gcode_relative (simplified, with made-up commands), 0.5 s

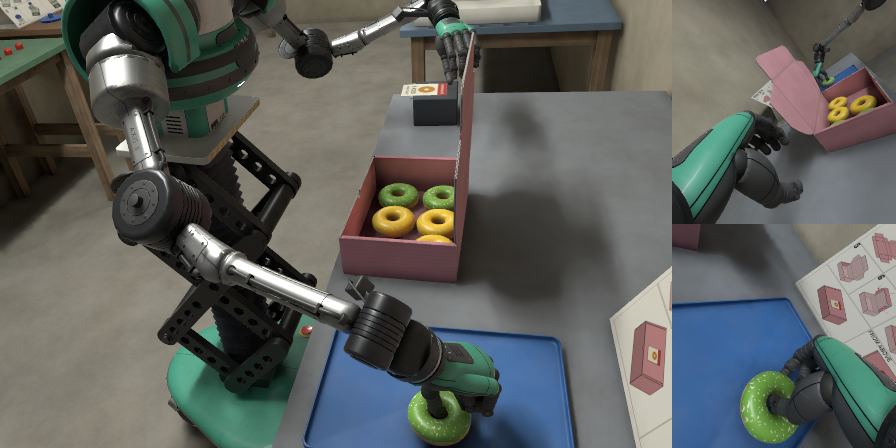R 545 -486 825, 0 -1 -100, 82 57 -1, 13, tips 15 27 124, 15 66 125, 6 43 69, -10 40 61, -21 40 55. L 476 258 983, 18 -47 -86, -29 81 -50, 50, tips 15 -14 124, 21 -79 125, 4 -79 126, -13 -80 122, -28 -82 109. Base. Camera 571 -962 1442, -26 78 -56, 96 25 -10

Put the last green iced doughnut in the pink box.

T1 G91 G1 X-11.9 Y31.9 Z79.5 A-0.2 B-0.2 C0.9 S0.0
T1 M100 (thumb) 0.4 4.1 -0.9
T1 M100 (index) 0.9 -3.5 -0.9
T1 M100 (middle) 0.1 1.1 -2.3
T1 M100 (ring) 0.1 1.0 -0.6
T2 G91 G1 X0.0 Y0.0 Z0.0 A0.0 B0.0 C0.0 S49.7
